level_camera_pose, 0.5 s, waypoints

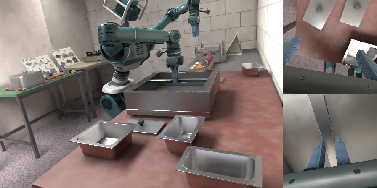R 136 262 1027, 0 100 0, 42 1 91, 19. L 359 85 1487, 0 100 0, -41 0 -91, 110. Base. Camera 383, -4 29 96, 99 14 0
R534565507500600500542501591019 L590521622500600500459500409110 B500500500

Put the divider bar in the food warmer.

R533567506500600500541500591000
